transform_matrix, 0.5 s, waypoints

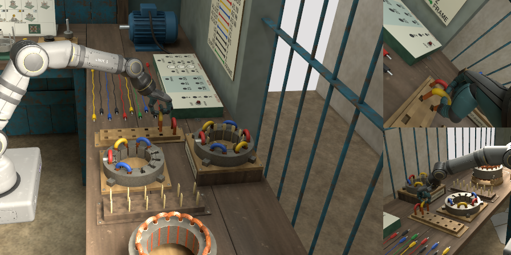R 591 184 893, 0 0 -100, 100 -5 0, 3, tips 15 27 90, 15 48 92, 6 36 58. Base. Camera 373 -1055 1637, 22 82 -53, 97 -21 7
matrix: 0.047 0.999 -0.001 0.591 0.999 -0.047 -0.001 0.184 -0.001 -0.001 -1.000 0.893; gripper: 0.003; thumb: 0.015 0.027 0.090; index: 0.015 0.048 0.092; middle: 0.006 0.036 0.058
base: 0.000 0.000 0.000

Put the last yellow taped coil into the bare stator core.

matrix: 0.368 0.930 0.001 0.567 0.930 -0.368 -0.001 0.104 -0.001 0.001 -1.000 0.959; gripper: 0.000; thumb: 0.016 0.033 0.088; index: 0.016 0.042 0.089; middle: 0.006 0.036 0.054
